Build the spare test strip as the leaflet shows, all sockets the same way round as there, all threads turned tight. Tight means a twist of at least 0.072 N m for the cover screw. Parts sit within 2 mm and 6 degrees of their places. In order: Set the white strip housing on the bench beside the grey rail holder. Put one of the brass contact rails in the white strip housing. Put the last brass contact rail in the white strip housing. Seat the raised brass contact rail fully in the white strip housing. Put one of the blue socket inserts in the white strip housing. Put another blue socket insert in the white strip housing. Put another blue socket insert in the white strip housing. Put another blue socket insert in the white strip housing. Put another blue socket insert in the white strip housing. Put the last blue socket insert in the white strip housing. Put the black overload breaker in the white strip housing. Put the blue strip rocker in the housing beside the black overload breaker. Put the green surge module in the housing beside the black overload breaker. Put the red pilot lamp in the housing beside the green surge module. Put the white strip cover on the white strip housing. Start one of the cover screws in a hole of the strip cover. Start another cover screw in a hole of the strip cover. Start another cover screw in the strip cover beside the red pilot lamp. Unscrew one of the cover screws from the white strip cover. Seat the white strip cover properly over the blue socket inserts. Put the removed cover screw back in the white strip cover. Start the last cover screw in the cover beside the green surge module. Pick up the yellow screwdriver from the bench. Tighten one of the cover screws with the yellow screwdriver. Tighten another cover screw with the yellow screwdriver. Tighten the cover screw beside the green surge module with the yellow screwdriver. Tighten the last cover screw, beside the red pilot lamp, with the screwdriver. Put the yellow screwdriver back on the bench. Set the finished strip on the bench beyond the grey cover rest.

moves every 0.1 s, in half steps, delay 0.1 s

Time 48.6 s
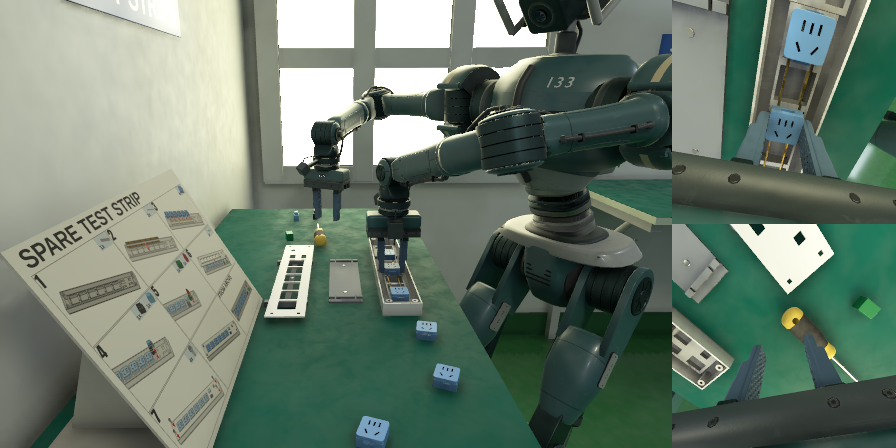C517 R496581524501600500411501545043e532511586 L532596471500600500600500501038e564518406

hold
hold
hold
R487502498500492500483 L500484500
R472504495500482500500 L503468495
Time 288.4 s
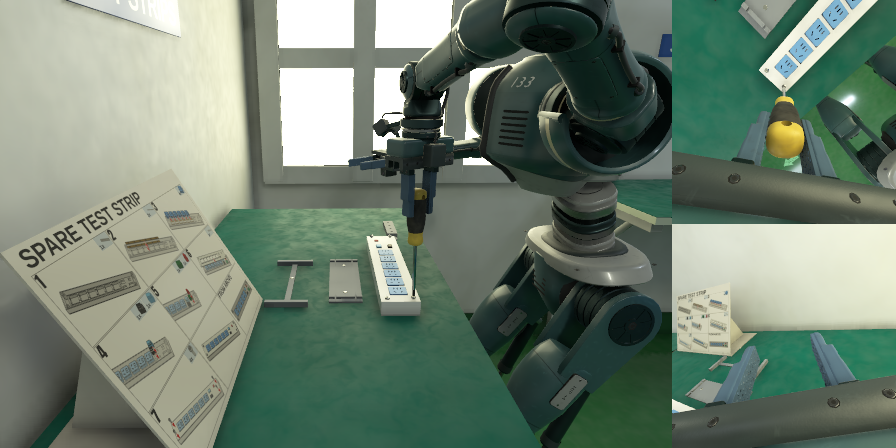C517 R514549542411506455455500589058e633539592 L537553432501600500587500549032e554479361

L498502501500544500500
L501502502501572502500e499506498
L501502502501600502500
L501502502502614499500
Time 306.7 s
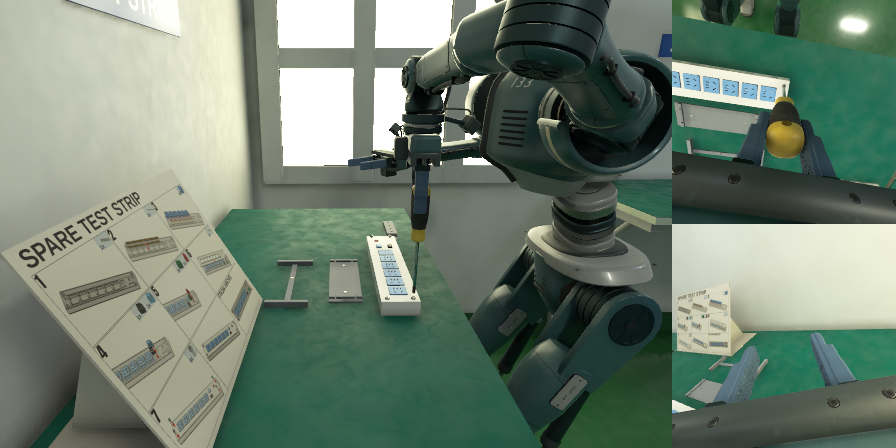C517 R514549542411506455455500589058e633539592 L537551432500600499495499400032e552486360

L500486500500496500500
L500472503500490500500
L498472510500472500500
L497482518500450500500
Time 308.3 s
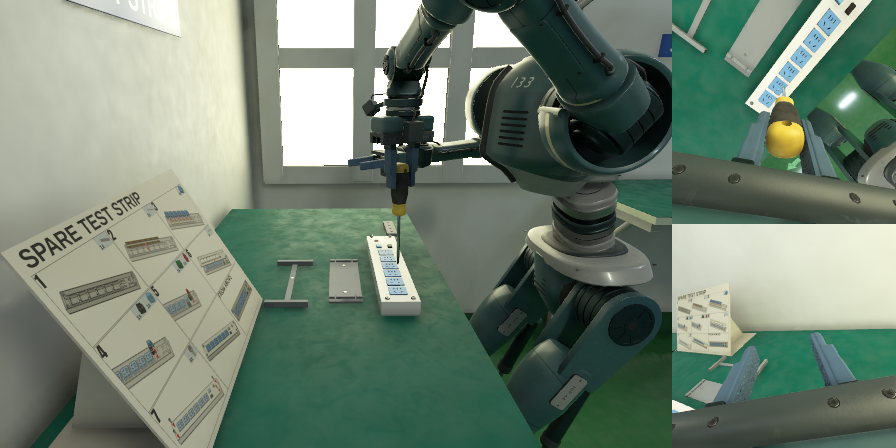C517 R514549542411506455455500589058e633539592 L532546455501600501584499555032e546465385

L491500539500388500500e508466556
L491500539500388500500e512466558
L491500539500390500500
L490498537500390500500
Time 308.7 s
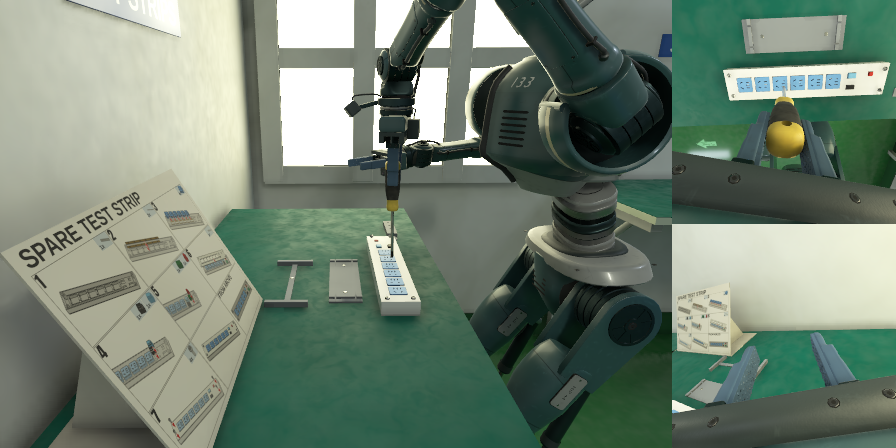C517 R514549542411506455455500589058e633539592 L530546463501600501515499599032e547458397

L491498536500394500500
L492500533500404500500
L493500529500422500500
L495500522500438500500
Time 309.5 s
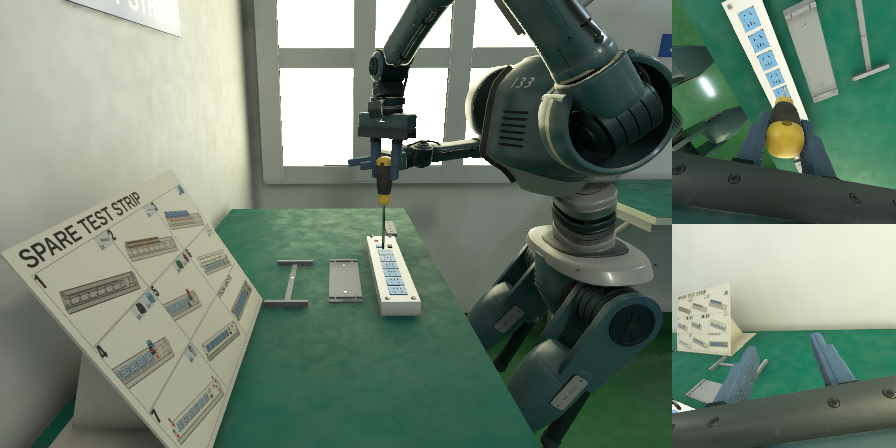C517 R514549542411506455455500589058e633539593 L527546475500600501417499555032e553450416

hold
B500499499
B500496492
B499489480
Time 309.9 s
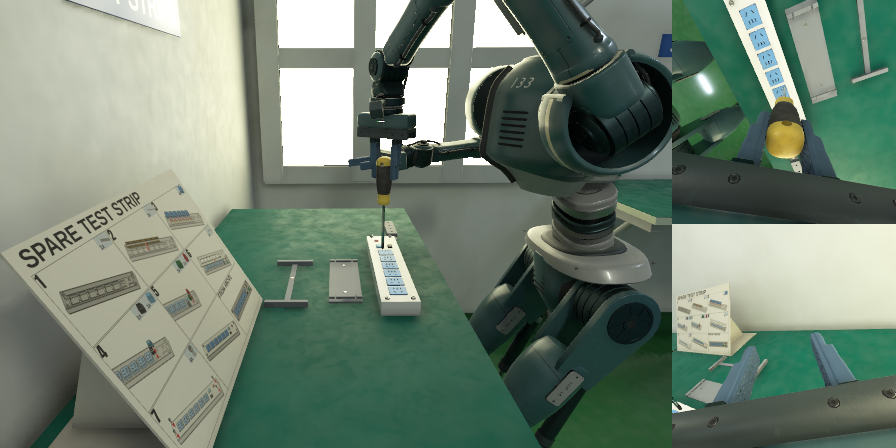C517 R514549542411506455455500589058e633539593 L527546475500600501416499554032e553450416

B497480467
B496473457
B496470451
B496470449
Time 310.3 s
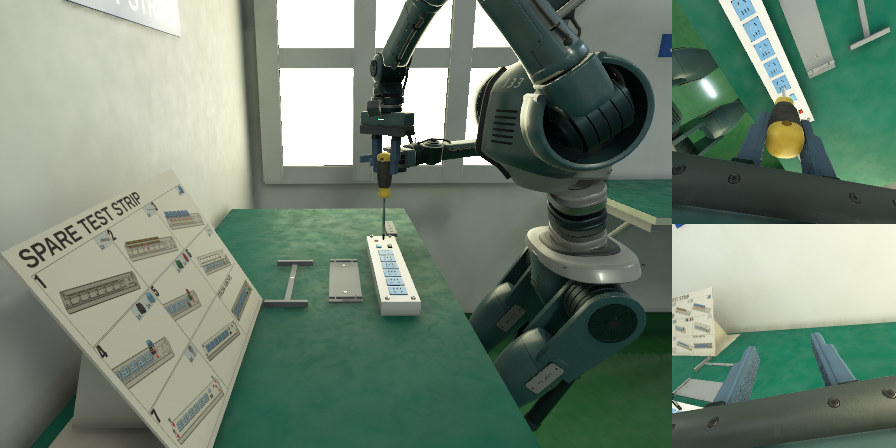C517 R524549562407506465465500594058e645539598 L529546494500600501422499563032e550450430

B496472452
B496476460
B498483471
B499492485
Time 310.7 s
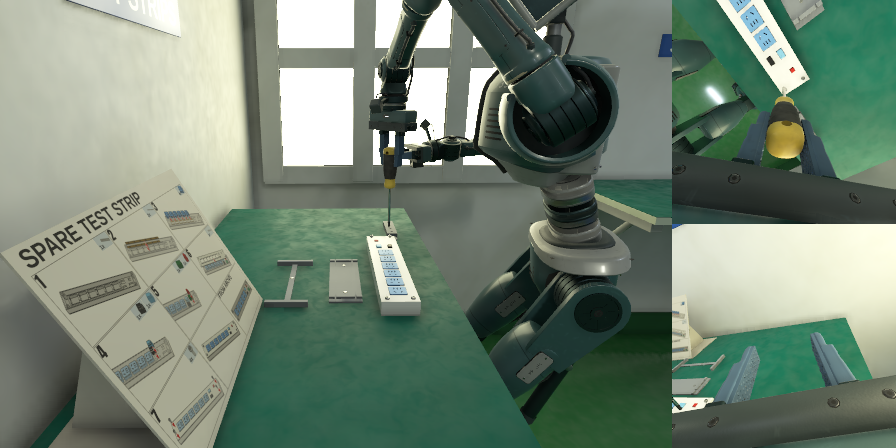C517 R539549585403506478478500597058e665539605 L535546517500600501431499573032e547450452

hold
hold
hold
L501500502
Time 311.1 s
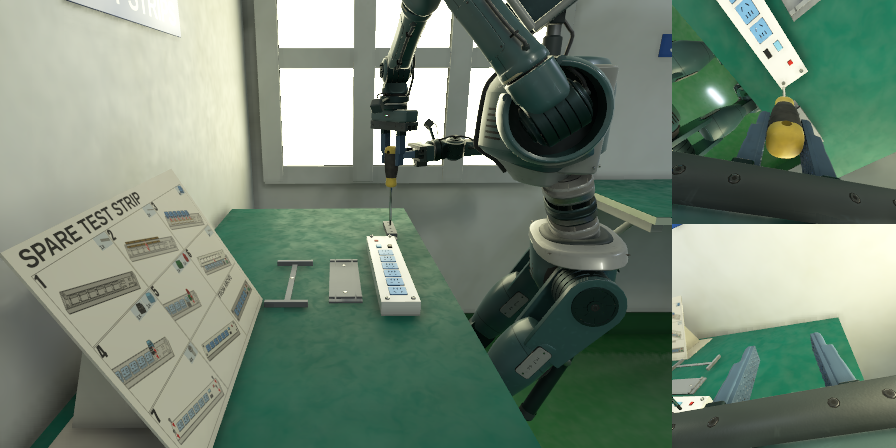C517 R540549587402506479479500598058e669540605 L536546519500600501432499574032e547450455

hold
hold
L500502500
L499512498
L500522497
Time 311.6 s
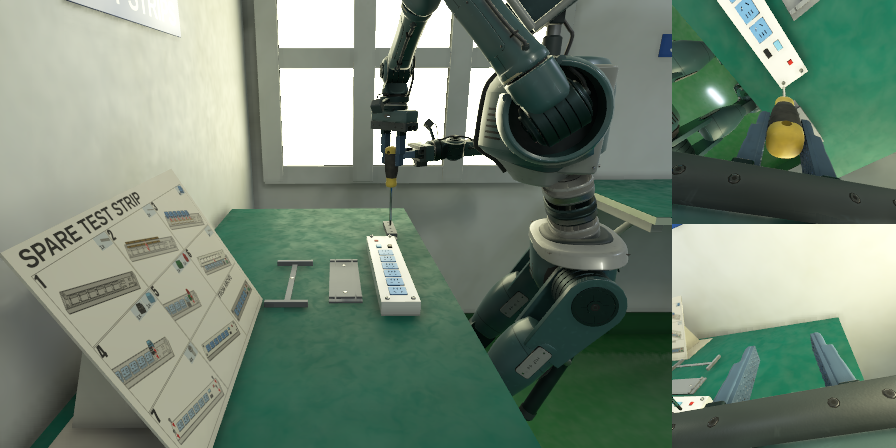C517 R540549587402506479479500598058e669539605 L536546519500600501432499574032e547450455

L500524497
L502522499
L500520500
L500518500
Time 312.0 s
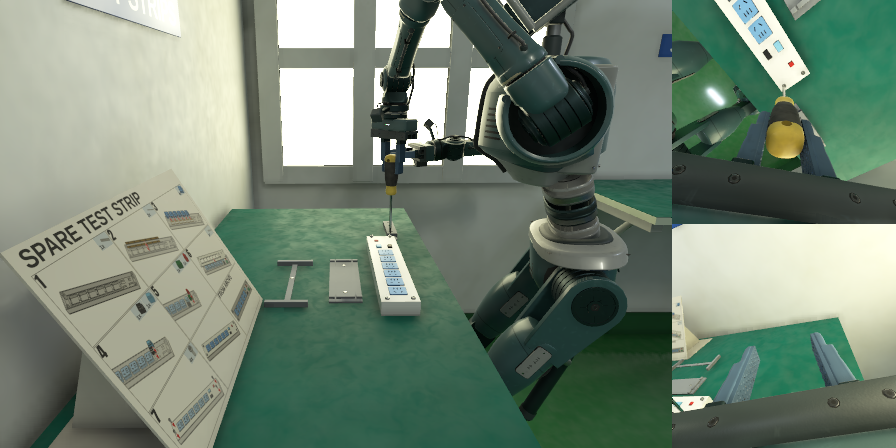C517 R540549587402506479479500598058e669539605 L536551519500600501432499574032e546452457

hold
L500504500
hold
hold
L500504500500548500500
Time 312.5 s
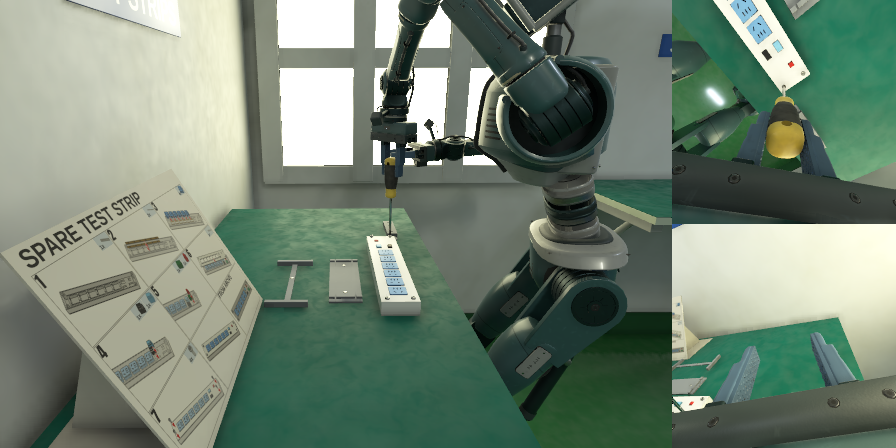C517 R541549587402506479479500598058e669539605 L536553519500600501432499574032e545452458

L498504501500598500500
L497504500502618499500
L497504500502620499500
L498504501500620500500
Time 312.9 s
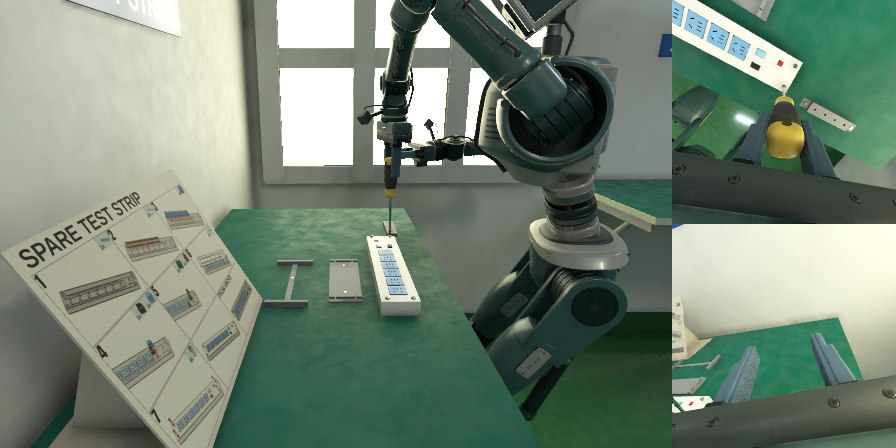C517 R541549587402506479479500598058e669540605 L536553519500600501483499598032e539457455

L500504503500620500500
L500504503499618498500e470538489
L501502502500618497500
L501502502502620499500
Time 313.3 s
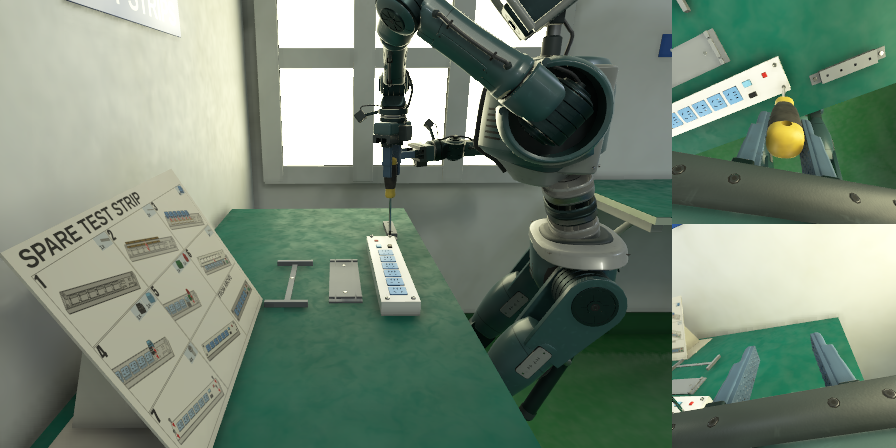C517 R540549587402506479479500598058e669539605 L536553519501600500565500576032e531466451

L501502502502620499500e478532492
L501502502500618497500
L503502500499618498500
L502502499500618500500
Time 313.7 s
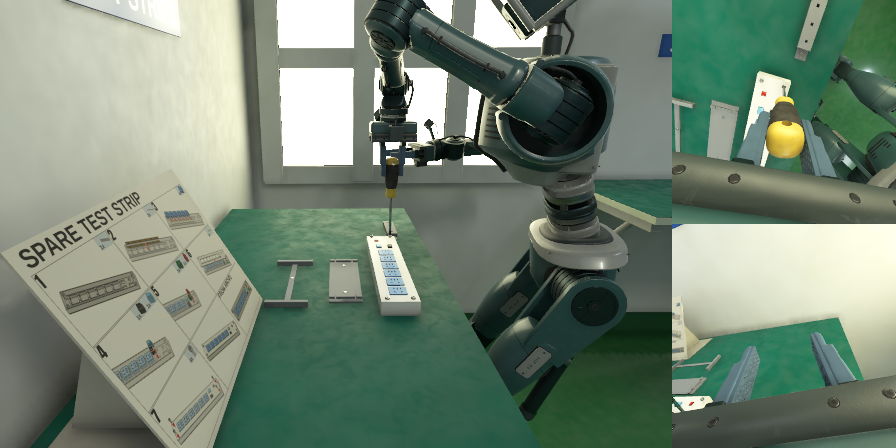C517 R541549587402506479479500598058e669539605 L536553520500600499600500497032e526473450

L502502499500618497500e486526493
L502502499499618498500
L503502497499614498500
L500502497499586498500
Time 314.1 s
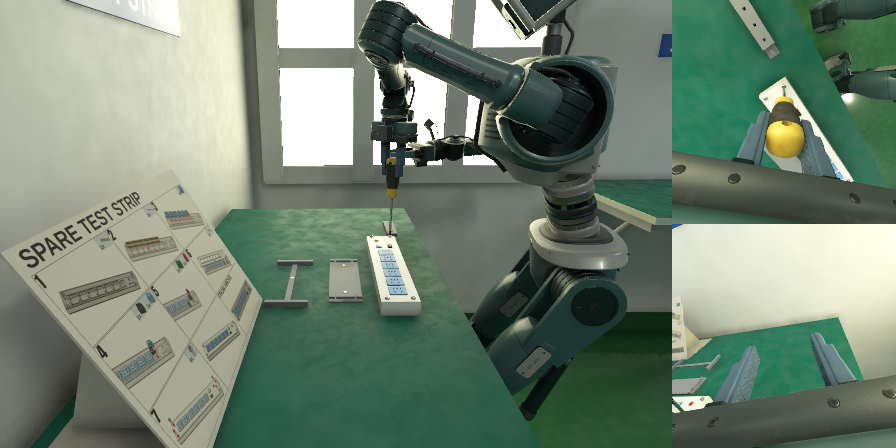C517 R540549587402506479479500598058e669539605 L536553520499600499561499421032e523478449

L500502497499556498500
L500502497500542500500
L500502497500540500500
L502502499499538498500e500502500
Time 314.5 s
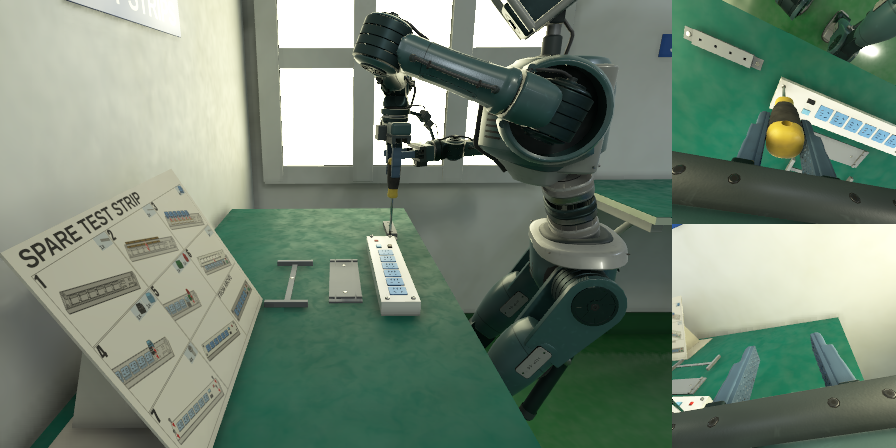C517 R541549587402506479479500598058e669539605 L537553519499600500515500401032e522482447

L500502500497544500500
L502502499497572500500
L500502497499600498500
L499502496499614498500e492520491
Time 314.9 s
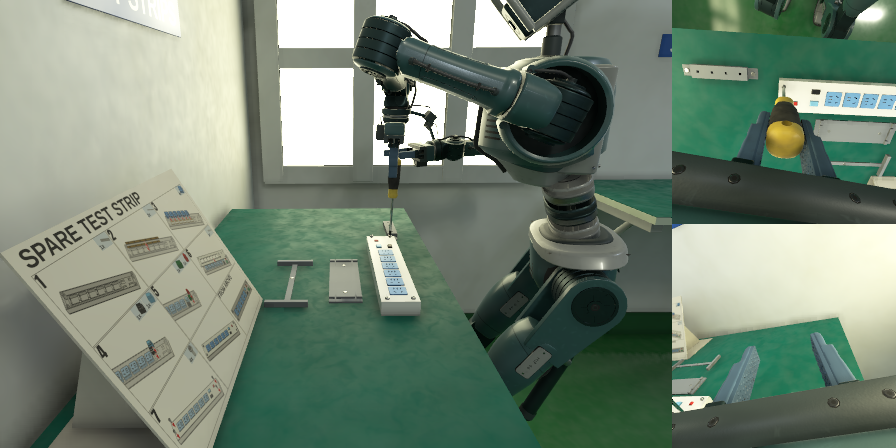C517 R541549587402506479479500598058e669539605 L537553519499600499476499403032e521484447

L499500496500606500500
L500494497500552500500
L500488500497488500500
L501490502497434500500
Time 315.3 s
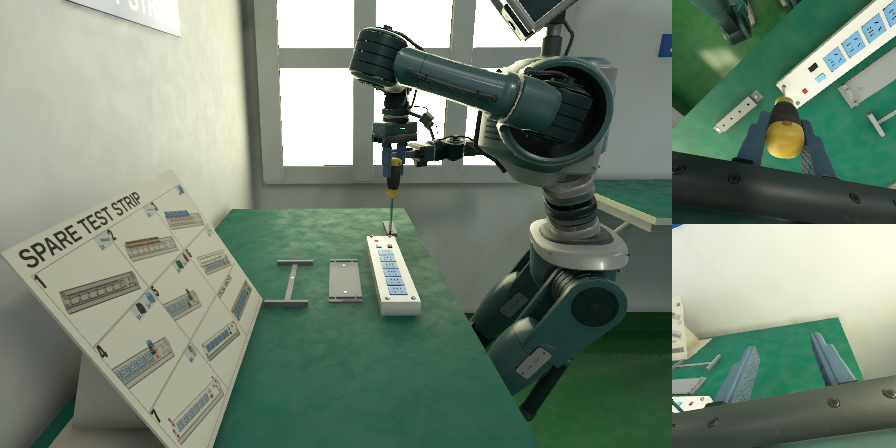C517 R540549587402506479479500598058e669539606 L537553519499600501421500439032e520488446

L500496503500404500500
L500500503501394502500e508474504
L500500503501392502500
L501500502500392500500
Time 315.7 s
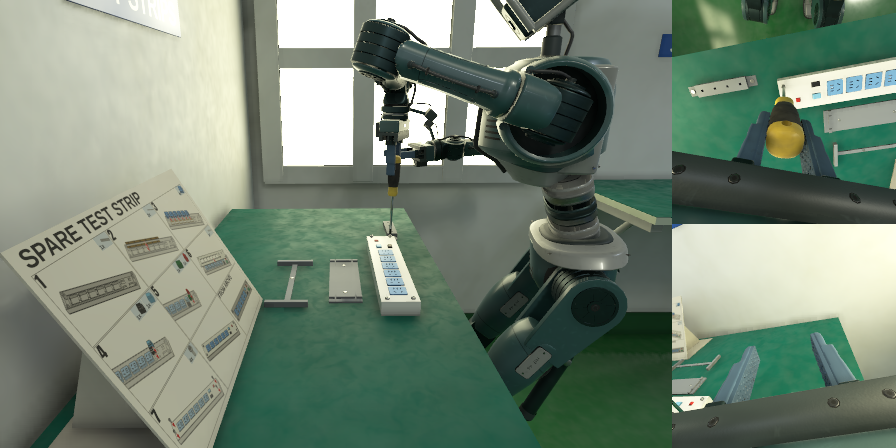C517 R540549587402506479479500598058e669539605 L537552519499600499472499404032e521484447

L500498500500390500500
L498498501500390500500e512474505
L498500501501392502500
L498500501501392502500
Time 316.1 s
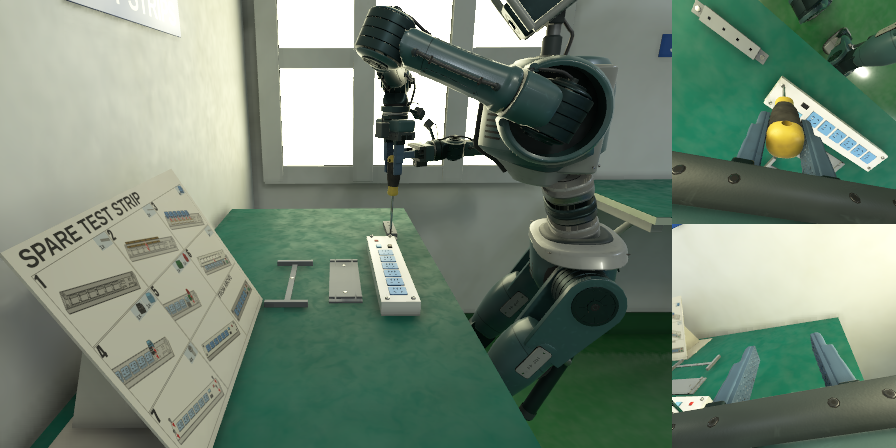C517 R540549587402506479479500598058e669540605 L536551519500600499550499414032e523479448

L498500501500390500500
L498498501500390500500e515470506
L497500500500392500500
L497500500500392500500
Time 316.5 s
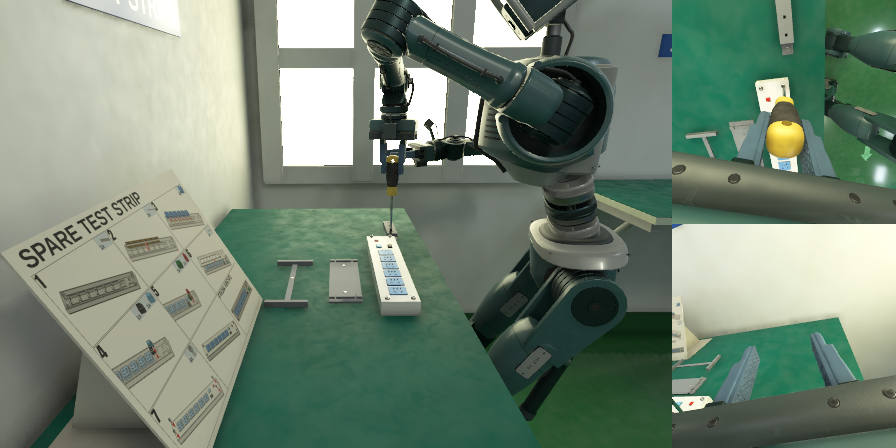C517 R540549587402506479479500598058e669539605 L536552520501600499597499477032e526473449

L499500498500390500500
L499498498500392500500e524464506
L499498498500392500500
L499498498498392501500
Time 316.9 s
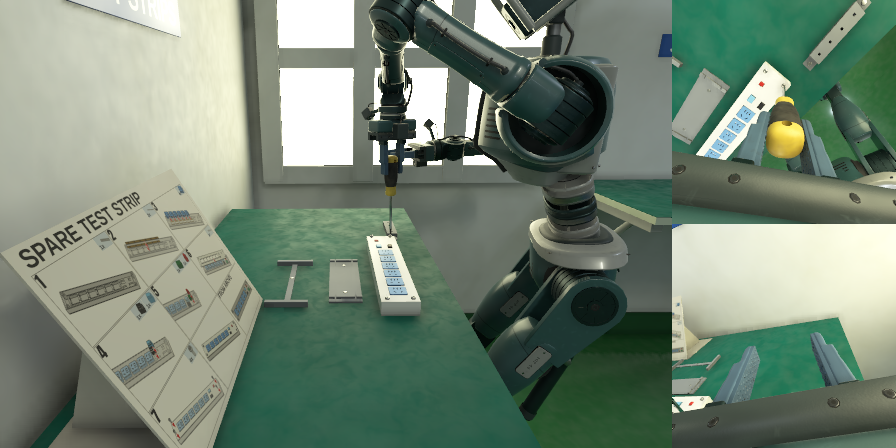C517 R540549587402506479479500598058e669539605 L536552519502600500583499555032e530467450

L502500499498392501500
L502500499501390502500
L500500497501390502500
L500500497500392500500
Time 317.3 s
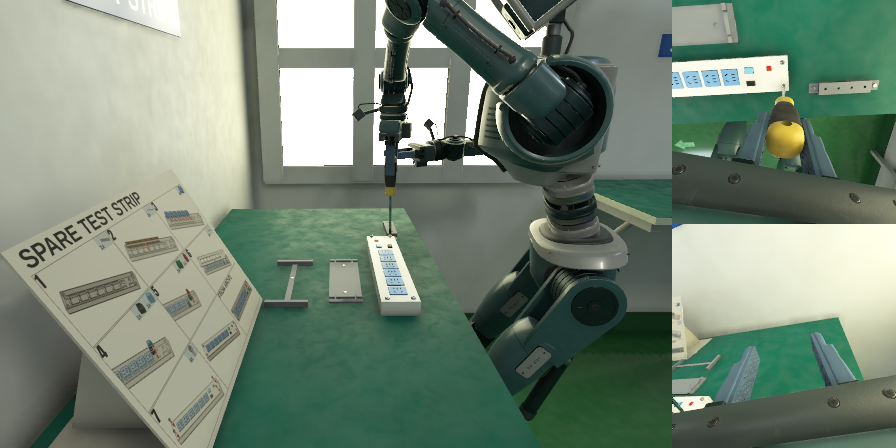C517 R540549587402506479479500598058e669540605 L536552519501600501517499599032e536460453

L502500499500396500500e541466523
L500506500500414500500
L500510500500438500500
L500508500500466500500
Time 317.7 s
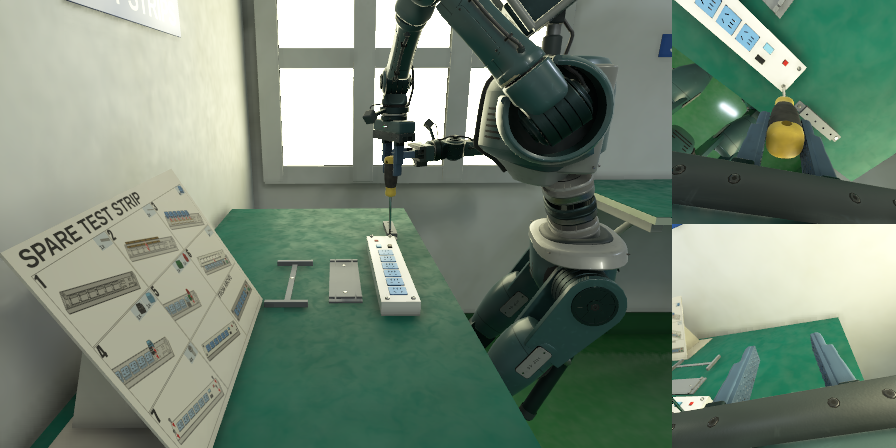C517 R541549587402506479479500598058e669539605 L536552519500600501446499584032e543453457

hold
L500502500
L500502500500500500500
L500502500500508500500
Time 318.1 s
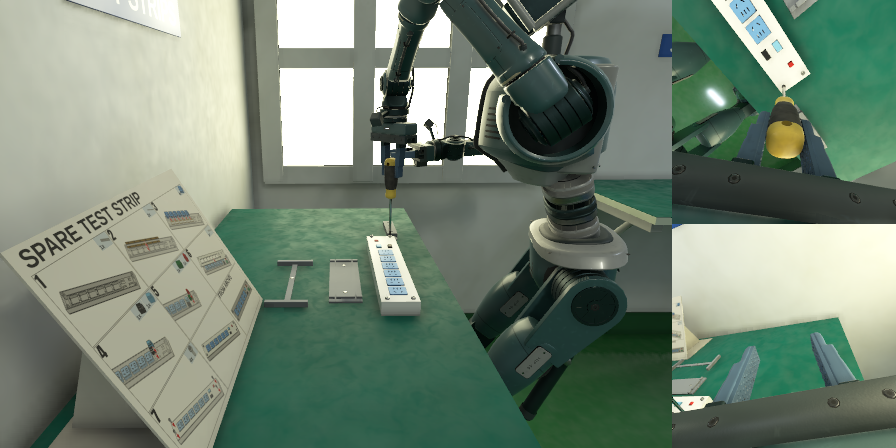C517 R541549587402506479479500598058e669539605 L536553519500600501433499575032e545452458

L500502500500550500500
L498502501500594500500
L498502501500616497500
L498502501500620497500
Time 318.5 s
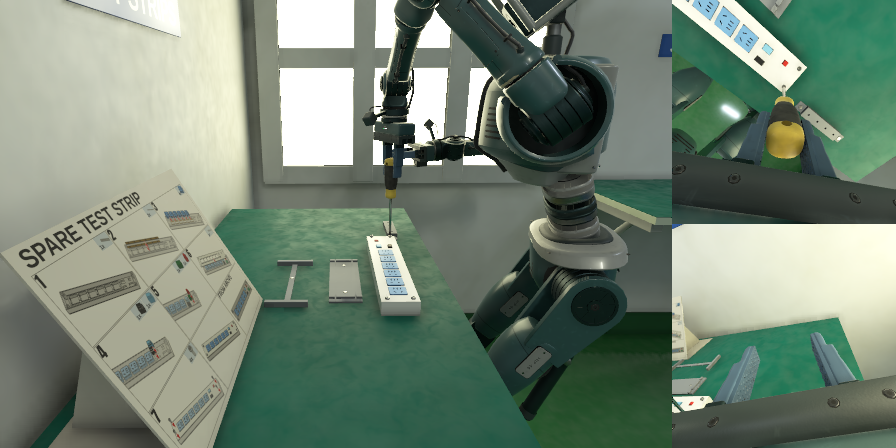C517 R541549587402506479479500598058e669540605 L536553519500600501463499593032e541455456

L498502501502620499500
L501502502502620499500e469536485
L501502502500620500500
L501502502500620500500
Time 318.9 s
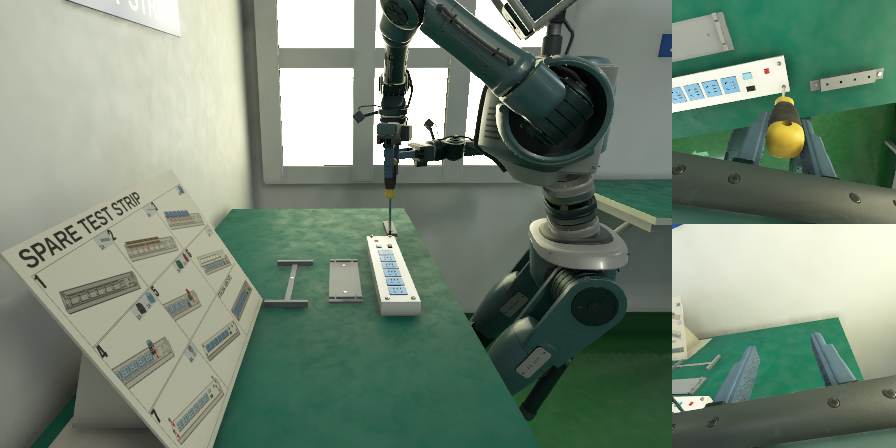C517 R540549587402506479479500598058e669540605 L536553519501600500549499587032e533463452

L500502500500618497500
L500502500500618497500
L503502500499618498500e482530494
L503502500499618498500
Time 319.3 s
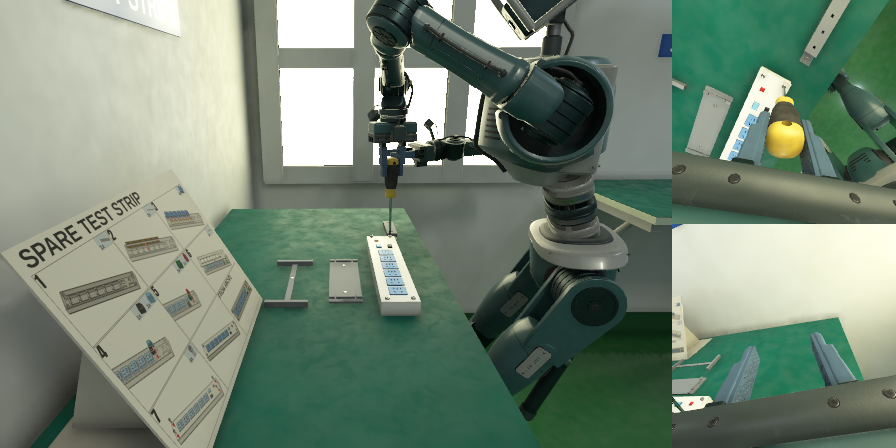C517 R540549587402506479479500598058e669539605 L536553519501600499599499517032e527471450

L503502500499618498500
L502502499499618498500e485528494
L502502496500620497500
L502502496499618498500
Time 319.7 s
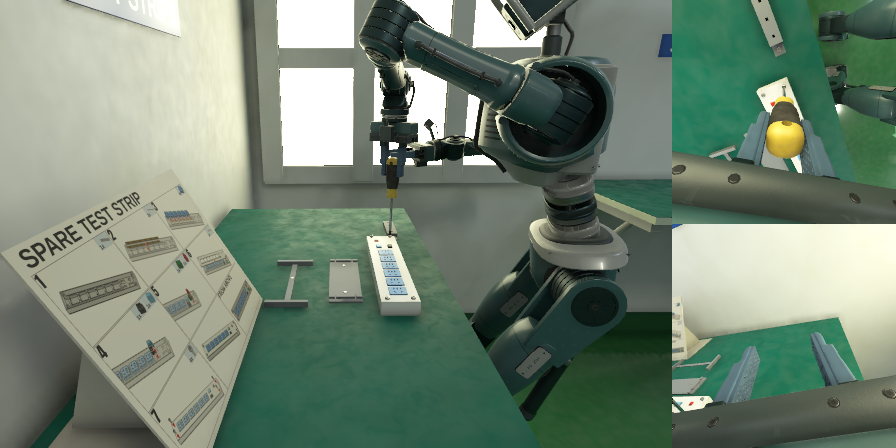C517 R540549587402506479479500598058e669539605 L536553520499600499575500434032e524477449

L503502497499618498500e490522495
L500502497499618498500
L500502497499618498500
L500502497497620500500e492520496
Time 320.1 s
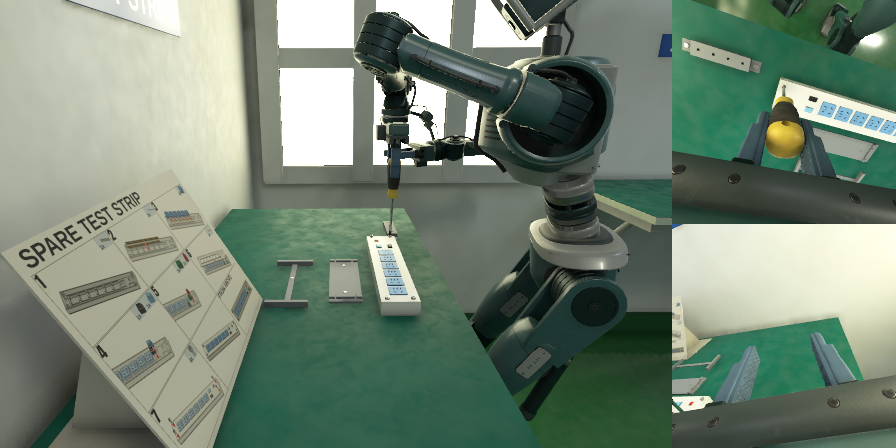C517 R541549587402506479479500598058e669540605 L537553519499600500497500400032e521483447

L500502497497618500500
L500500497497608500500
L499494498499552498500
L499490498500486500500
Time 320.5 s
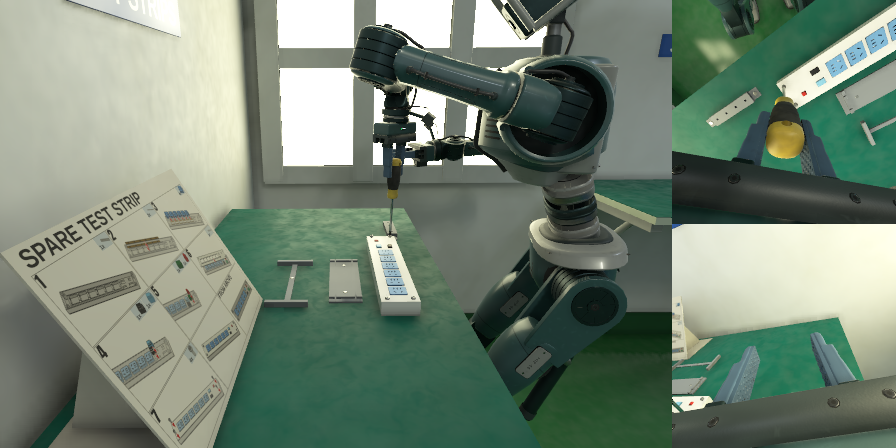C517 R541549587402506479479500598058e669539605 L537553519499600501423499437032e520488446

L500490500498434501500e507478502
L501496502500404500500e510474505
L501498504500394500500
L501498502500392500500
